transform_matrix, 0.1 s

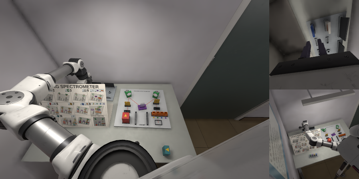R 828 128 109, -1 0 -100, 92 -40 -1, 25. Base. Head -20 48. Camera 244 -27 656, 63 -23 -74, -34 -94 0
matrix: 0.402 0.915 -0.008 0.828 0.915 -0.402 -0.003 0.128 -0.006 -0.006 -1.000 0.109; gripper: 0.025
base: 0.000 0.000 0.000
head: -0.348 0.836

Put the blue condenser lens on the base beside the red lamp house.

matrix: 0.402 0.915 -0.004 0.840 0.916 -0.402 0.002 0.149 0.000 -0.004 -1.000 0.097
head: -0.350 0.837
